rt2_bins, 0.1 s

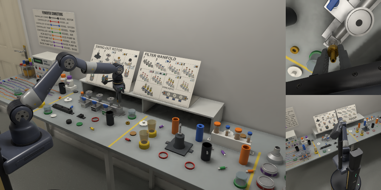R 622 -226 109, 0 0 -100, 55 83 0, 22. Base. Camera -536 -1184 853, 75 50 -43, 55 -84 -1

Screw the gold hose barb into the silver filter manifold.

0 128 128 125 128 128 128 226 128 128 128
